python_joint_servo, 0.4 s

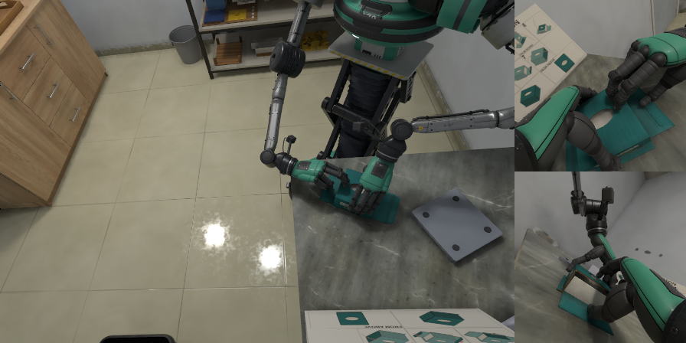R joints 42 0 -52 34 130 -76 -114, 412 135 42, -19 76 -62, -15 60 79, 53, tips 15 16 125, 24 84 126, 6 84 125, -10 40 66, -22 40 59. L joints 29 66 -66 124 10 -61 89, 395 205 37, 9 -12 -99, -97 -22 -6, 96, tips 16 20 118, 21 -110 122, 4 -106 125, -13 -105 122, -28 -106 101. Torso joints 415. Base. Camera 854 318 834, -35 -43 -83, -65 75 -12
right.servo_j([0.728, 0.000, -0.916, 0.592, 2.262, -1.328, -1.990])
right.gripper.move(0.053)
right.move_thumb(0.015, 0.016, 0.125)
right.move_index(0.024, 0.084, 0.126)
right.move_middle(0.006, 0.084, 0.125)
right.move_ring(-0.010, 0.040, 0.066)
right.move_little(-0.022, 0.040, 0.059)
left.servo_j([0.500, 1.144, -1.156, 2.172, 0.173, -1.064, 1.561])
left.gripper.move(0.096)
left.move_thumb(0.016, 0.020, 0.118)
left.move_index(0.021, -0.110, 0.122)
left.move_middle(0.004, -0.106, 0.125)
left.move_ring(-0.013, -0.105, 0.122)
left.move_little(-0.028, -0.106, 0.101)
torso.move(0.415)
base.move(0.000, 0.000, 0.000)

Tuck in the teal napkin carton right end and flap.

right.servo_j([0.719, 0.034, -0.910, 0.641, 2.261, -1.328, -1.965])
right.gripper.move(0.048)
right.move_index(0.024, 0.079, 0.126)
right.move_middle(0.006, 0.079, 0.125)
right.move_ring(-0.010, 0.041, 0.065)
right.move_little(-0.021, 0.040, 0.059)
left.servo_j([0.502, 1.132, -1.162, 2.157, 0.187, -1.062, 1.549])
left.move_thumb(0.014, 0.017, 0.119)
left.move_index(0.021, -0.097, 0.126)
left.move_middle(0.004, -0.102, 0.126)
left.move_ring(-0.012, -0.102, 0.123)
base.move(0.000, 0.000, 0.001)
